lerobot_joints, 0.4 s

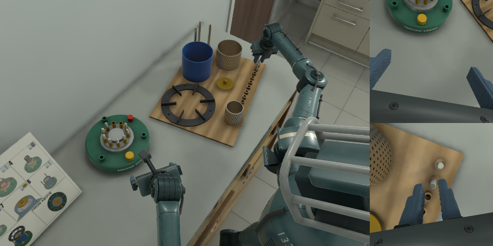R joints 103 116 -96 50 80 -77 13, 58 -847 81, 6 -24 -97, -98 -22 -1, 21. L joints 103 12 -85 94 -90 58 -159, 462 -142 260, 27 -59 -76, -91 -42 1, 110. Torso joints 374. Base. Camera 358 297 1127, 2 -59 -81, -100 -6 2
{"right_j1.pos": 102.5, "right_j2.pos": 115.6, "right_j3.pos": -95.8, "right_j4.pos": 50.3, "right_j5.pos": 79.8, "right_j6.pos": -76.9, "right_j7.pos": 12.8, "right_grip.pos": 19, "left_j1.pos": 103.2, "left_j2.pos": 12.0, "left_j3.pos": -85.5, "left_j4.pos": 93.6, "left_j5.pos": -90.1, "left_j6.pos": 57.6, "left_j7.pos": -158.7, "left_grip.pos": 100, "t1.pos": 373.6, "forward.pos": 0.0, "left.pos": 0.0, "turn_left.pos": 0.0}

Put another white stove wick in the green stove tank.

{"right_j1.pos": 104.4, "right_j2.pos": 115.8, "right_j3.pos": -99.9, "right_j4.pos": 49.8, "right_j5.pos": 80.6, "right_j6.pos": -74.5, "right_j7.pos": 12.6, "right_grip.pos": 19, "left_j1.pos": 103.2, "left_j2.pos": 12.0, "left_j3.pos": -85.5, "left_j4.pos": 93.6, "left_j5.pos": -90.1, "left_j6.pos": 57.6, "left_j7.pos": -158.7, "left_grip.pos": 100, "t1.pos": 373.6, "forward.pos": 0.0, "left.pos": 0.0, "turn_left.pos": 0.0}
